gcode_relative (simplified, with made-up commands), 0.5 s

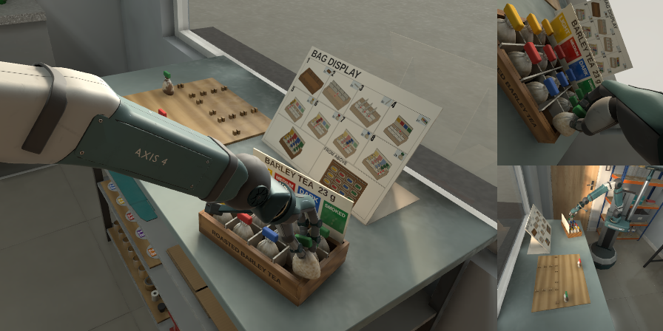R 354 -482 111, -16 -30 -94, 81 -59 5, 7, tips 14 36 124, 21 59 126, 4 56 126. Base. Camera -158 -341 642, 82 -6 -57, -4 -100 5

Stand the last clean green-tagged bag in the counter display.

G91 G1 X0.0 Y0.0 Z0.0 A0.0 B0.0 C0.0 S23.2
M100 (thumb) -0.3 -6.3 -1.6
M100 (index) 0.2 6.8 -0.5
M100 (middle) 0.8 9.7 -0.8
